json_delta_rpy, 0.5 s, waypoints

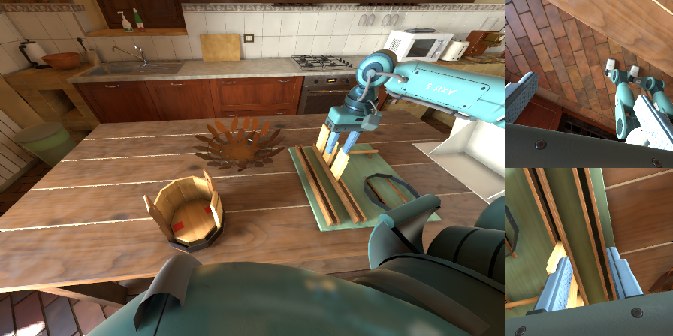R 379 -403 202, 0 2 -100, 29 96 2, 40. L 341 430 379, 0 0 -100, 1 -100 0, 110. Base. Head -21 45. Camera 105 -29 509, 66 -26 -70, -36 -93 0

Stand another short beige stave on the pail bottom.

{"right": {"position": {"x": 29.7, "y": -81.6, "z": -17.0}, "rotation": {"roll": -0.5, "pitch": -0.1, "yaw": 0.8}}, "left": {"position": {"x": 0.1, "y": 0.0, "z": -0.1}, "rotation": {"roll": 0.1, "pitch": 0.0, "yaw": 0.0}}, "head": {"pan": 0.1, "tilt": 0.0}}
